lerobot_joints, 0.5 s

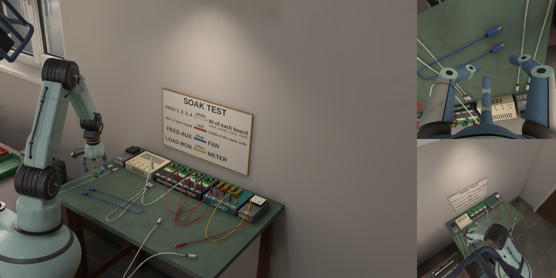R joints -23 17 124 -7 31 -13, 345 153 105, 1 0 -100, 74 67 0, 46, tips 0 -21 147, 47 27 147, -16 9 147. Torso joints 262. Base. Camera -757 -1201 1131, 74 51 -45, 58 -81 3
{"j1.pos": -23.1, "j2.pos": 16.7, "j3.pos": 123.9, "j4.pos": -7.2, "j5.pos": 31.5, "j6.pos": -13.3, "grip.pos": 33, "thumb_x.pos": 0.0, "thumb_y.pos": -21.0, "thumb_z.pos": 146.8, "index_x.pos": 46.8, "index_y.pos": 26.7, "index_z.pos": 146.9, "middle_x.pos": -16.3, "middle_y.pos": 9.3, "middle_z.pos": 146.8, "t1.pos": 261.7, "forward.pos": 0.0, "left.pos": 0.0, "turn_left.pos": 0.0}

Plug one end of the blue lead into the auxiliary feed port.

{"j1.pos": -22.6, "j2.pos": 23.1, "j3.pos": 124.6, "j4.pos": -8.0, "j5.pos": 24.0, "j6.pos": -14.6, "grip.pos": 33, "thumb_x.pos": 0.0, "thumb_y.pos": -20.7, "thumb_z.pos": 146.7, "index_x.pos": 46.5, "index_y.pos": 27.2, "index_z.pos": 146.9, "middle_x.pos": -15.7, "middle_y.pos": 9.2, "middle_z.pos": 147.3, "t1.pos": 261.7, "forward.pos": 0.0, "left.pos": 0.0, "turn_left.pos": 0.0}
